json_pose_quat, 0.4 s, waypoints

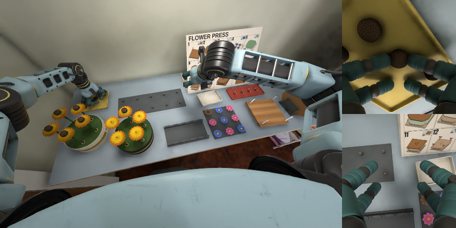R 487 -171 182, 55 -1 -84, -2 -100 0, 58, tips 19 -37 131, 19 37 131, -19 37 131, -19 -37 131. L 595 362 -5, 0 1 -100, 78 -63 0, 18, tips 19 17 107, 19 -17 107, -19 -14 107, -19 15 107. Base. Camera 120 -10 550, 50 -7 -86, -14 -99 0
{"right": {"position": [0.487, -0.171, 0.182], "rotation": [0.002, 0.958, -0.008, 0.286], "gripper": 0.058, "thumb": [0.019, -0.037, 0.131], "index": [0.019, 0.037, 0.131], "middle": [-0.019, 0.037, 0.131], "ring": [-0.019, -0.037, 0.131]}, "left": {"position": [0.595, 0.362, -0.005], "rotation": [0.003, -0.902, -0.432, -0.002], "gripper": 0.018, "thumb": [0.019, 0.017, 0.107], "index": [0.019, -0.017, 0.107], "middle": [-0.019, -0.014, 0.107], "ring": [-0.019, 0.015, 0.107]}, "base": [0.000, 0.000, 0.000]}

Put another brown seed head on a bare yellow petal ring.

{"right": {"position": [0.487, -0.171, 0.183], "rotation": [0.003, 0.959, -0.004, 0.285], "thumb": [0.019, -0.037, 0.132], "index": [0.019, 0.037, 0.132], "middle": [-0.019, 0.037, 0.132], "ring": [-0.019, -0.037, 0.132]}, "left": {"position": [0.593, 0.360, 0.009], "rotation": [-0.001, -0.904, -0.427, 0.002], "gripper": 0.003, "thumb": [0.019, 0.014, 0.107], "index": [0.019, -0.013, 0.106], "middle": [-0.019, -0.013, 0.106], "ring": [-0.019, 0.013, 0.106]}, "base": [0.000, 0.000, -0.001]}
